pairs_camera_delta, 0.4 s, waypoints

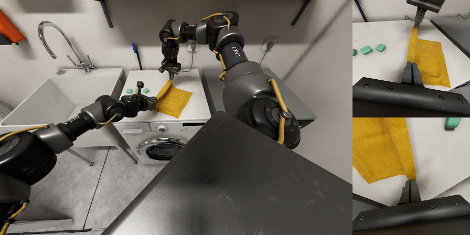R -31 -270 795, -1 39 92, -90 -40 16, 2. L -127 -106 669, 30 -29 91, 90 39 -18, 2. Camera 556, 0 -61 -79

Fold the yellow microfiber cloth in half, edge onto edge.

R: position x=+39 y=+18 z=-7 rotation rx=+0.6 ry=-3.0 rz=+2.3 grip=+3 | L: position x=+37 y=+17 z=-7 rotation rx=+2.7 ry=-1.3 rz=+1.3 grip=+3
